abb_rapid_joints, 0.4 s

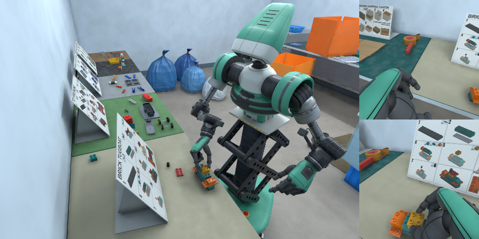R joints 37 10 -54 110 6 -72 84, 474 134 76, 9 61 -79, 99 -15 0, 14, tips 15 26 124, 15 66 125, 7 45 63, -11 43 56, -22 42 51. L joints -17 29 53 132 70 -80 29, 371 398 154, 26 -55 -80, -91 -42 0, 33, tips 15 -14 125, 15 -80 125, 7 -44 74, -10 -40 66, -21 -40 59. Torso joints 232. Base. Camera 955 680 754, -46 -72 -51, -84 54 0
T_ROB_R: MoveAbsJ [36.8,10.4,-54.4,109.6,5.5,-72.3,84.2], vmax, fine, tool0;
T_ROB_R: g_MoveTo 14.4;
T_ROB_R: Set_thumb [14.9,25.8,124.0];
T_ROB_R: Set_index [15.3,65.6,125.2];
T_ROB_R: Set_middle [6.8,44.7,62.9];
T_ROB_R: Set_ring [-10.5,43.1,56.0];
T_ROB_R: Set_little [-22.2,42.3,51.1];
T_ROB_L: MoveAbsJ [-17.3,28.7,52.9,132.0,70.4,-80.3,28.9], vmax, fine, tool0;
T_ROB_L: g_MoveTo 33.0;
T_ROB_L: Set_thumb [15.4,-13.5,124.5];
T_ROB_L: Set_index [14.6,-79.6,125.4];
T_ROB_L: Set_middle [6.5,-43.5,74.0];
T_ROB_L: Set_ring [-10.2,-40.1,65.8];
T_ROB_L: Set_little [-21.3,-39.5,58.9];
Set_torso [231.6];
Set_base [0.0,0.0,0.0];

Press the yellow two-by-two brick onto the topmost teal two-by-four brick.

T_ROB_R: MoveAbsJ [35.9,10.7,-54.9,108.3,4.7,-70.5,84.4], vmax, fine, tool0;
T_ROB_R: g_MoveTo 0.4;
T_ROB_R: Set_thumb [17.4,56.9,112.0];
T_ROB_R: Set_index [20.9,33.8,111.2];
T_ROB_R: Set_middle [6.8,44.0,63.5];
T_ROB_R: Set_ring [-10.7,43.4,55.9];
T_ROB_R: Set_little [-21.8,42.3,51.1];
T_ROB_L: MoveAbsJ [-17.2,28.9,52.7,131.7,70.3,-80.2,28.9], vmax, fine, tool0;
T_ROB_L: g_MoveTo 32.9;
T_ROB_L: Set_thumb [15.8,-13.8,124.5];
T_ROB_L: Set_index [14.7,-79.7,125.4];
T_ROB_L: Set_middle [6.5,-43.5,74.1];
T_ROB_L: Set_ring [-10.2,-40.0,65.7];
T_ROB_L: Set_little [-21.7,-39.7,58.4];
Set_base [0.2,0.1,0.0];
